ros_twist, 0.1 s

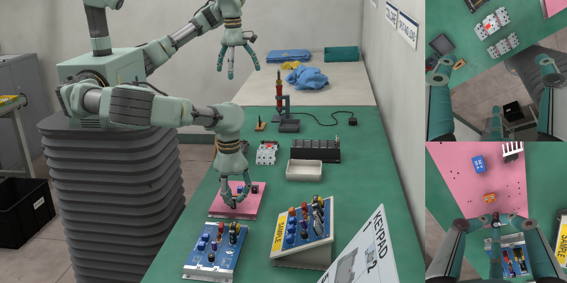R 489 -231 45, 0 0 -100, 71 -70 0, 15, tips 0 -16 147, 13 7 146, -14 8 147. L 417 213 311, 0 0 -100, 0 -100 0, 142, tips 0 82 147, 71 -41 147, -71 -41 147. Base. Camera 753 -1245 637, -27 89 -37, 96 26 -8

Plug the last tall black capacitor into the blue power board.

right_twist: {linear: {x: 0.000, y: 0.008, z: 0.069}, angular: {x: 0.00, y: 0.00, z: 0.00}}
right_gripper: {position: 0.000}
right_thumb: {thumb_x: 0.000, thumb_y: 0.009, thumb_z: 0.000}
right_index: {index_x: 0.002, index_y: 0.014, index_z: 0.003}
right_middle: {middle_x: 0.000, middle_y: 0.000, middle_z: 0.000}
left_twist: {linear: {x: 0.000, y: 0.000, z: 0.000}, angular: {x: 0.00, y: 0.00, z: 0.00}}
left_gripper: {position: 0.142}
left_thumb: {thumb_x: 0.000, thumb_y: 0.000, thumb_z: 0.000}
left_index: {index_x: 0.000, index_y: 0.000, index_z: 0.000}
left_middle: {middle_x: 0.000, middle_y: 0.000, middle_z: 0.000}
cmd_vel: {linear: {x: 0.000, y: 0.000}, angular: {z: 0.00}}
